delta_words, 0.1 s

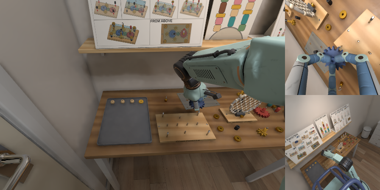R 265 423 417, 45 87 19, -84 48 -23, 12, tips 0 -13 132, 12 7 133, -14 7 133. Base. Head -3 42. Camera 518, 0 67 74, 100 0 0

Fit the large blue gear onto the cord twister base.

R left 49 down 5 near 37 tipnear 3 cw 1 tipleft 5 close 12t500505496i490496493m511496493
